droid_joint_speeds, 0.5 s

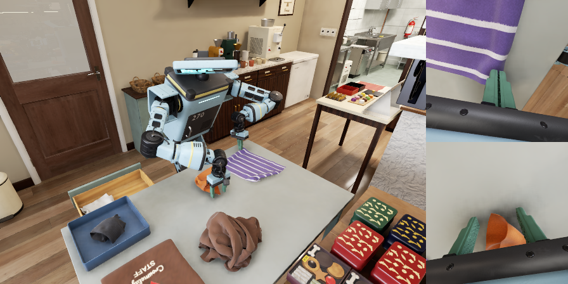R joints 105 49 -98 100 81 -75 61, 498 -263 819, -1 1 -100, -14 -99 0, 62. L joints 101 38 -106 140 54 -86 19, 308 138 824, 17 1 -99, -98 -5 -17, 1. Torso joints 423. Base. Camera 1114 -904 1649, -61 60 -51, 70 72 0

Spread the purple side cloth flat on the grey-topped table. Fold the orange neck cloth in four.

[-0.02, -0.01, -0.01, -0.02, -0.02, 0.02, 0.00, 0.52, 0.00, 0.00, 0.00, 0.00, 0.00, 0.00, 0.00, 0.99, 0.000, 0.000, 0.000, 0.000]
